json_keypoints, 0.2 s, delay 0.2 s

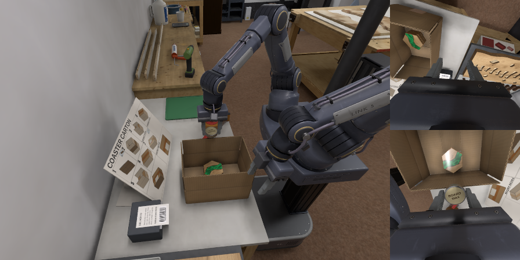R 459 46 1050, 0 -1 -100, 100 -1 0, 52. L 356 305 1074, 26 4 -97, -16 99 0, 60. Base. Camera 557 619 1591, -4 -74 -68, -100 8 -3
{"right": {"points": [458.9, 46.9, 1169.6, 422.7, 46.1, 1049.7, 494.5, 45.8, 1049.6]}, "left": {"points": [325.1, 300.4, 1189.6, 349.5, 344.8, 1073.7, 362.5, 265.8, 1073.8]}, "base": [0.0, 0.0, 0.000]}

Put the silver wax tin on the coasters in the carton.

{"right": {"points": [453.7, 110.7, 1167.1, 423.4, 110.4, 1047.2, 483.9, 110.2, 1047.1]}, "left": {"points": [324.9, 300.7, 1189.5, 349.4, 345.0, 1073.5, 362.4, 266.0, 1073.7]}, "base": [0.1, -0.1, 0.000]}
